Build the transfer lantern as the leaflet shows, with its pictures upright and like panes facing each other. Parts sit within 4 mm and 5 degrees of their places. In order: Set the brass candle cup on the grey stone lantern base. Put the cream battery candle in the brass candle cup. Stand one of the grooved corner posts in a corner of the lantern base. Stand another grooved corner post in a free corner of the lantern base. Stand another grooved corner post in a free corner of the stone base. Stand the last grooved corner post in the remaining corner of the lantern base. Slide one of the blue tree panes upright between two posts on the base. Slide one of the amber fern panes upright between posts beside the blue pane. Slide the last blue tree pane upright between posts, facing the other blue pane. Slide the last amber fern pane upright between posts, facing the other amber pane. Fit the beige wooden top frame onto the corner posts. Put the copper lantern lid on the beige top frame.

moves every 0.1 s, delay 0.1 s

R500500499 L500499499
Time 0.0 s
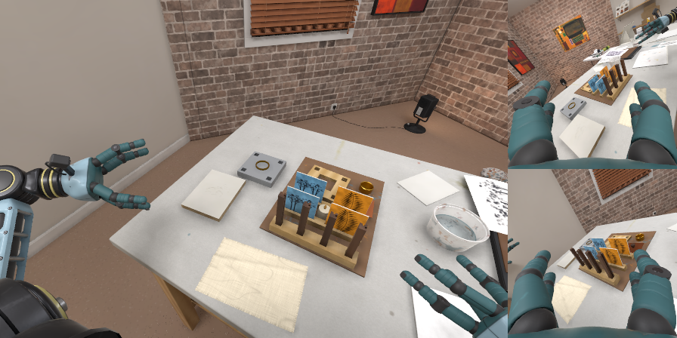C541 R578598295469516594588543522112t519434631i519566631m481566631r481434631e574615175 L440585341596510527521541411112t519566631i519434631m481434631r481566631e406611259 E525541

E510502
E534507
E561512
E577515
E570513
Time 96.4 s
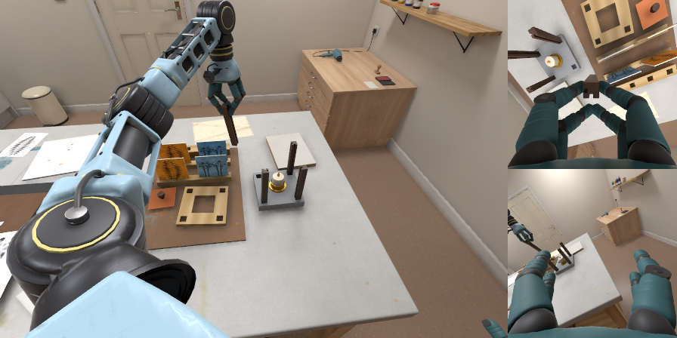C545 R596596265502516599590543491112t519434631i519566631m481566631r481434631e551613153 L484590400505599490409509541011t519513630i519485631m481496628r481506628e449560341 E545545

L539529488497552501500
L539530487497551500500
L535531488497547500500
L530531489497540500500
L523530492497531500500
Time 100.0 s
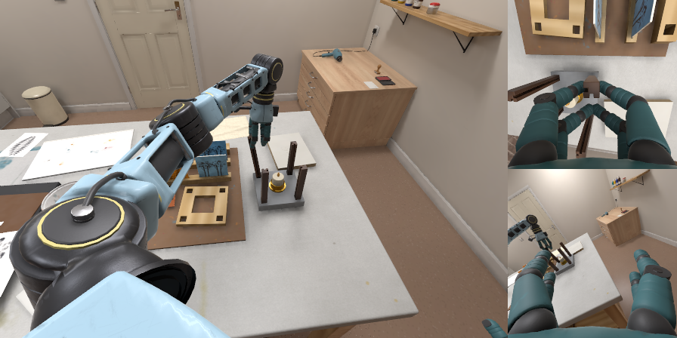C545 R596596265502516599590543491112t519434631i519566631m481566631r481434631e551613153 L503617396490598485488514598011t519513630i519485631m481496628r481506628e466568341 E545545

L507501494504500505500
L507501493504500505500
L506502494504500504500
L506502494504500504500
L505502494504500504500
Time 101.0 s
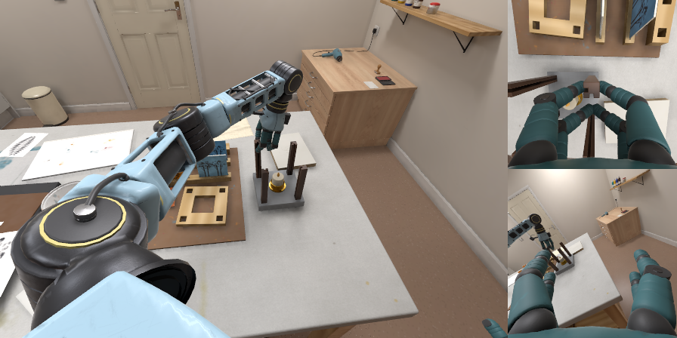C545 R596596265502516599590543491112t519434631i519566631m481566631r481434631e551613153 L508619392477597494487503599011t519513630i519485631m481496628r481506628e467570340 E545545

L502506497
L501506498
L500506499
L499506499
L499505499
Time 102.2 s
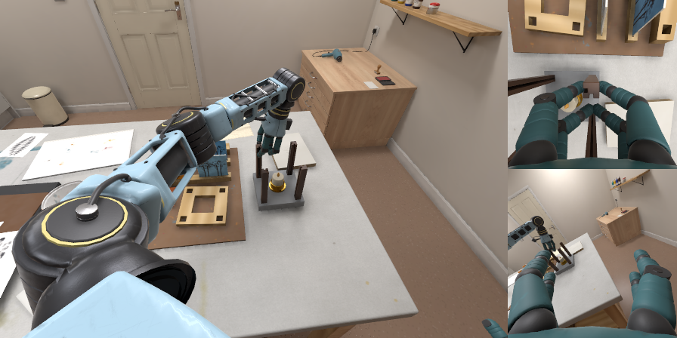C545 R596596265502516599590543491112t519434631i519566631m481566631r481434631e551613153 L509622391476597495487502599013t519514630i519484631m481495628r481507628e467572340 E545545

Lt500509500i500492499m500488501r500510501
Li500492500m500487502r500511502
Lt500505500i500497500m500488502r500510502
Lm500492502r500507502
L499495498
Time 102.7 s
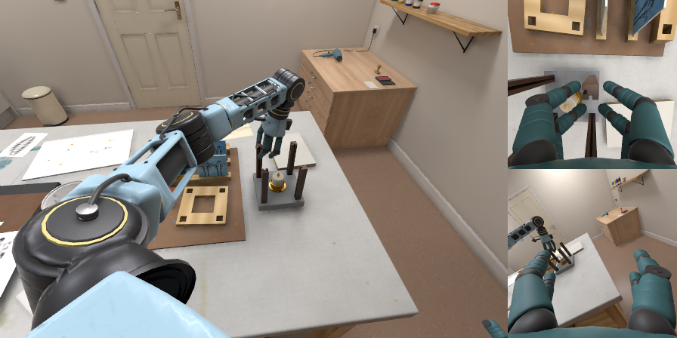C545 R596596265502516599590543491112t519434631i519566631m481566631r481434631e551613153 L509622391476597495487502599031t519523631i519476631m481482629r481518630e467572340 E545545

L499488498
L499475499
L497463499t500498500i500503500m500503500r500497500
L491459499t500496500i500504500m500504500r500495500
L483461498500500499500i500504500r500496500e483485503
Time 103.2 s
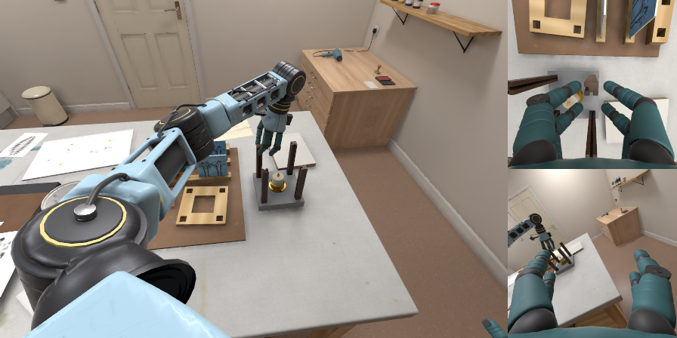C545 R596596265502516599590543491112t519434631i519566631m481566631r481434631e551613153 L509617391477597496487501599029t519523631i519477631m481478631r481521631e467570340 E545545

L470472497t500496500i500504500m500503500e470489502
L457484497501501498500t500497499i500506498m500506498r500493498
L442494497501501497500t500499500i500502500m500501500r500499500
L431500497501501496500t500496499i500507498m500507498r500492498
L425507497500501495500t500500501i500499501m500498501r500502501
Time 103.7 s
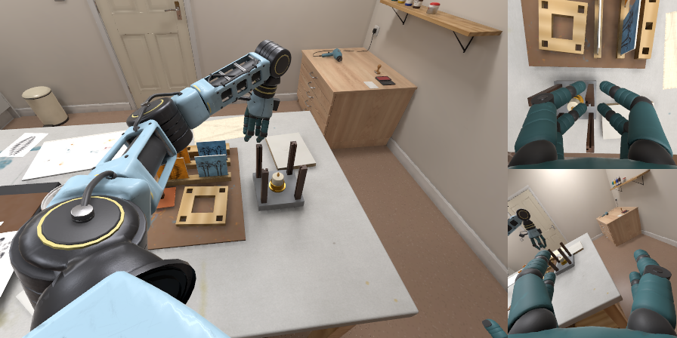C545 R596596265502516599590543491112t519434631i519566631m481566631r481434631e551613153 L497606391479598497488500599017t519517630i519484630m481485630r481515630e453566341 E545545

L425516497500501495500t500498500i500504499m500504499r500496499
L433526497500501496500t500501501i500497501m500497501r500504501
L443533497501501497500
L458530497i500497501m500497501r500504501
L472523497m500498501
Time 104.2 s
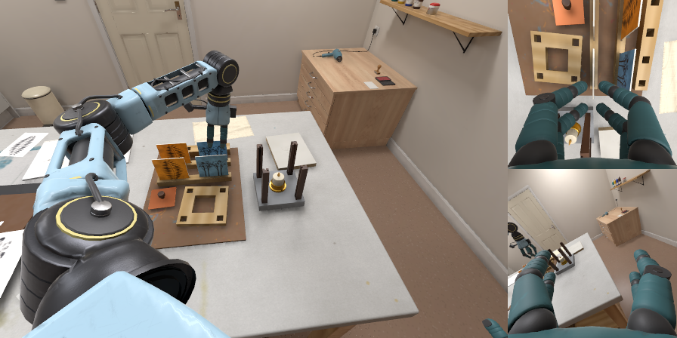C545 R596596265502516599590543491112t519434631i519566631m481566631r481434631e552613153 L470614391485599498490500599016t519516631i519485630m481485630r481515631e429563333 E545545

L484513498500500499500
L492507498
hold
hold
hold
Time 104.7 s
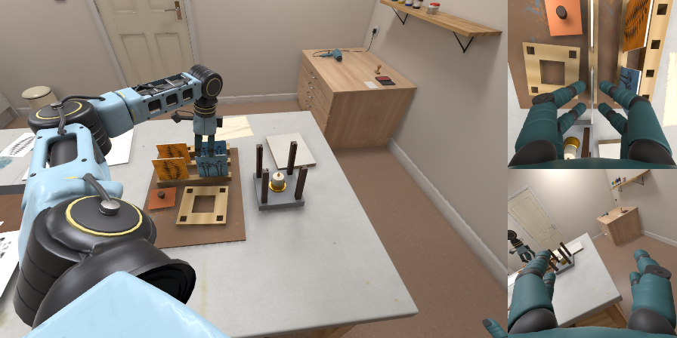C545 R596596265502516599590543491112t519434631i519566631m481566631r481434631e551613153 L462620390486599499490500600017t519517631i519483631m481483631r481517631e423561330 E545545

hold
L500503499
L499509499
L499518499
L499524499t500495500i500504500m500505500r500495500
L500524499
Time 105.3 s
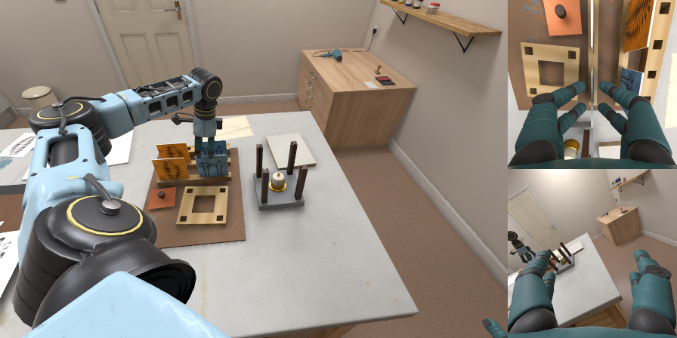C545 R596596265502516599590543491112t519434631i519566631m481566631r481434631e551613153 L462623390486599498490500600017t519517631i519483631m481483631r481517631e423561330 E545545

L500519499t500495500i500504500m500505500r500495500
L500511498t500495500i500504500m500505500r500495500
Lt500495500i500504500m500505500r500495500
Lt500495500i500504500m500505500r500495500
Lt500495500i500504500m500505500r500495500
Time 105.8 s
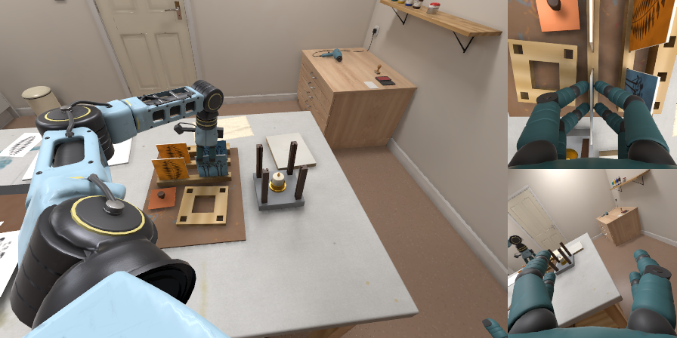C545 R596596265502516599590543491112t519434631i519566631m481566631r481434631e551613153 L462630390486599498490500600005t519509631i519489631m481490631r481510631e424563330 E545545

Lt499500500i500504500m500501500r500495500
Lt500496498i500506498m500507497r500493497
Lt500487493i500519490m500521489r500481489
Lt500479487i500529480m500532479r500470479
Lt500478486i500532477m500534475r500468476
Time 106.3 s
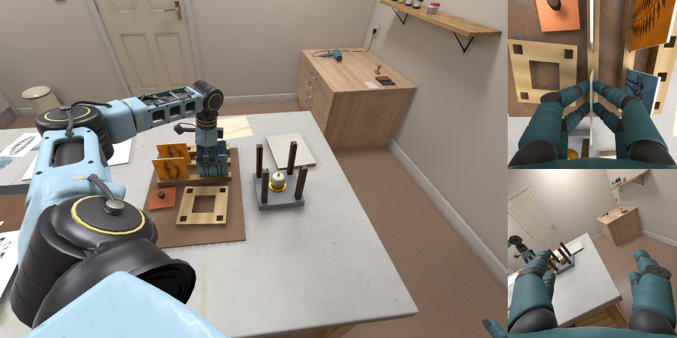C545 R596596265502516599590543491112t519434631i519566631m481566631r481434631e551613153 L462630390486599499490500600000t519506631i519492631m481492631r481506631e424563331 E545545

Lt500479487m500533476
Li500531478
Lr500469477
L501499499
hold
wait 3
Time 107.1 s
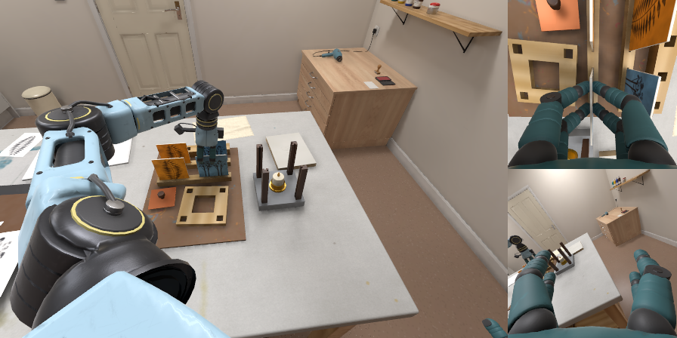C545 R596596265502516599590543491112t519434631i519566631m481566631r481434631e551613153 L462630390486599498490500600000t519505630i519492630m481493631r481506631e424563331 E545545

L500492499
L500483499
L501467498500499500500
L504452497500497500500
L509436494500490500500
L516425491500483499500
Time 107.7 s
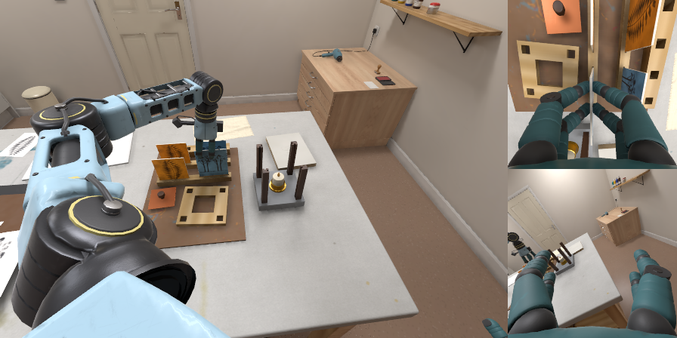C545 R596596265502516599590543491112t519434631i519566631m481566631r481434631e551613153 L462622390486599498489500599000t519505630i519492630m481493631r481506631e424561330 E545545

L525421487500473499500
L534423484500464499500e523494515
Re501499500 L541434480499456499500e526485515
Re501499500 L547447479500450499500e525477514
L550464477500447498500e523479511
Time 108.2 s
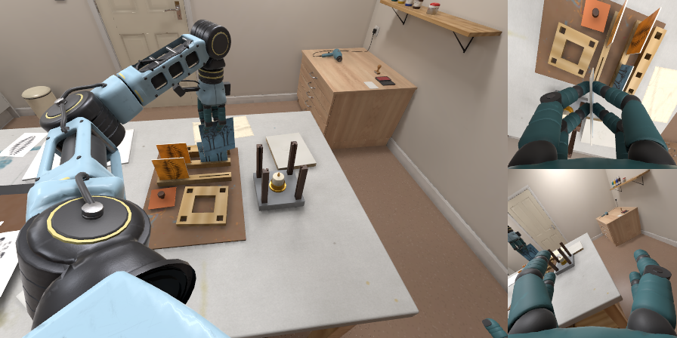C545 R596596265502516599590543491112t519434631i519566631m481566631r481434631e551613153 L472593386489599494454500589000t519505630i519492630m481493631r481506631e429559334 E545545

L551479477501446498500
L552490477501446498500
L552496479501447498500t500480489m500533476
L549499481500451498500
L544500483500456498500
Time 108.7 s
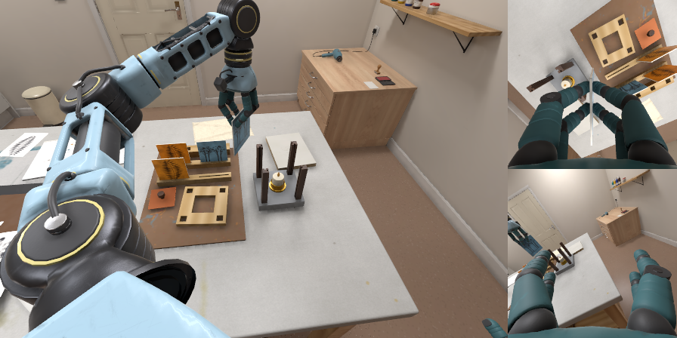C545 R596596265502516599590543491112t519434631i519566631m481566631r481434631e551613153 L492584378497600491407500536000t519505630i519492630m481493631r481506631e437554338 E545545

L535502486500466499500
L526504490501475499500
L515507494501485499500
L507509496
L502508498
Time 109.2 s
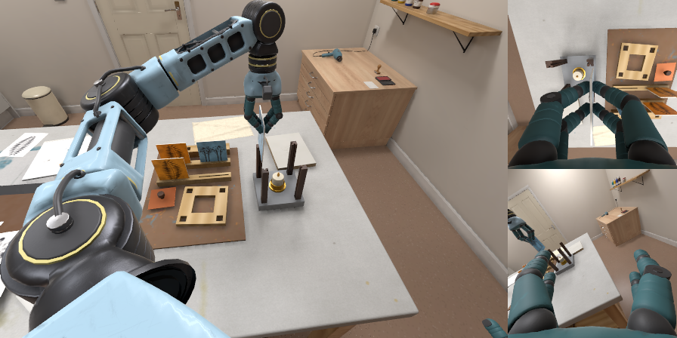C545 R596596265502516599590543491112t519434631i519566631m481566631r481434631e551613153 L506585373502600492400501490000t519505630i519493630m481493631r481506631e443555340 E545545

L500505498500499500500
hold
hold
hold
L500500499
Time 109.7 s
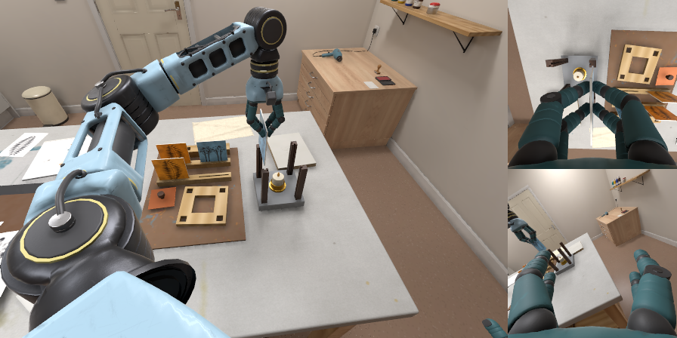C545 R596596265502516599590543491112t519434631i519566631m481566631r481434631e551613153 L507588373502600492401501487000t519505630i519493630m481493631r481506631e443555340 E545545

L500502498500500499500
L500504498500500498500
L500506498501501498500
L500506498
L499506498
L500505497
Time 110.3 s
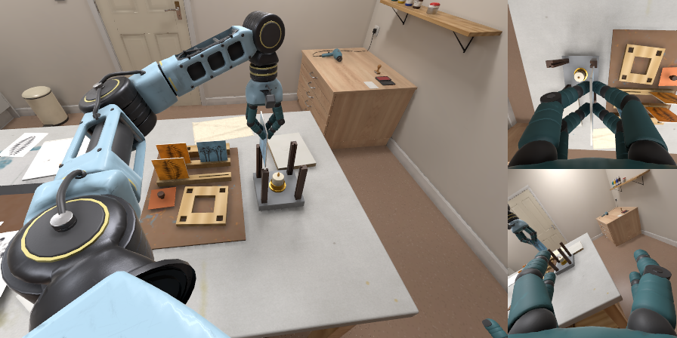C545 R596596265502516599590543491112t519434631i519566631m481566631r481434631e551613153 L507589372504600492401503488000t519505630i519493630m481493631r481506631e441556339 E545545

L500504496
L500504498498500499500
L499504500497500499500
L499504503496500499500
L499505503496500500500
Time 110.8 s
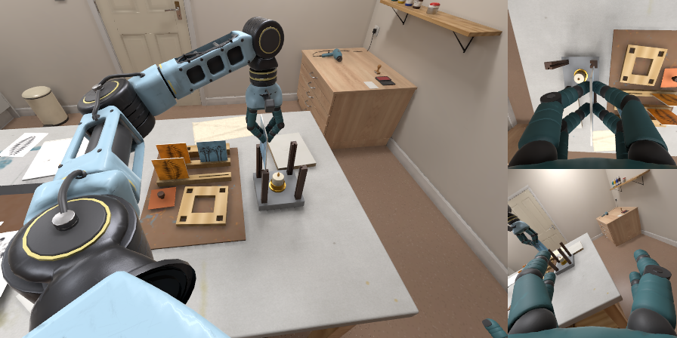C545 R596596265502516599590543491112t519434631i519566631m481566631r481434631e551613153 L507592372505599491401504488000t519505630i519493630m481493631r481505630e441557339 E545545

L500499498500500500500
hold
hold
hold
hold
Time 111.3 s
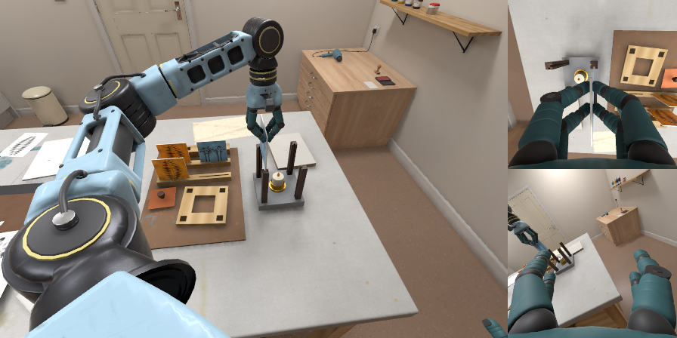C545 R596596265502516599590543491112t519434631i519566631m481566631r481434631e551613153 L507592372505599491401504488000t519505630i519493630m481493630r481506630e441557339 E545545

hold
L499497499498500500500
L499494499
L499491499500500500500
L499489499
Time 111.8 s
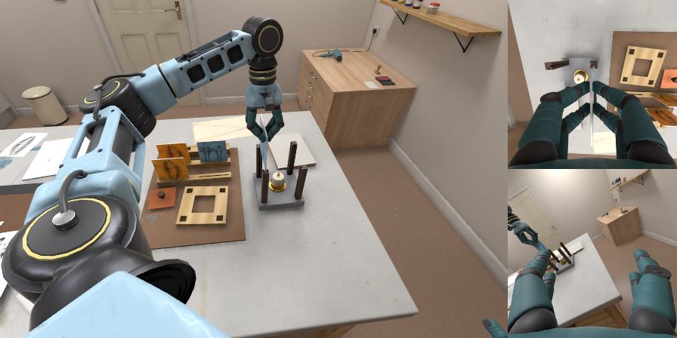C545 R596596265502516599590543491112t519434631i519566631m481566631r481434631e551613153 L507591372505599489401504488000t519505630i519493630m481493631r481506630e441556339 E545545

L499491499
L499494499
hold
hold
hold
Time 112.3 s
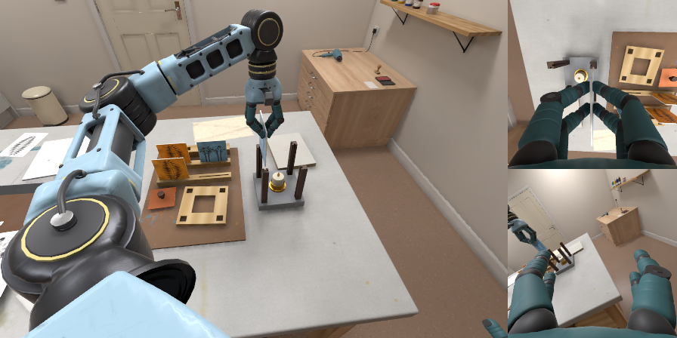C545 R596596265502516599590543491112t519434631i519566631m481566631r481434631e551613153 L507588372505599490401504488000t519505630i519493630m481493631r481506630e442556339 E545545

L500500498501500501500
L500502498
L500504498
L500505499
L499505498
L500504497
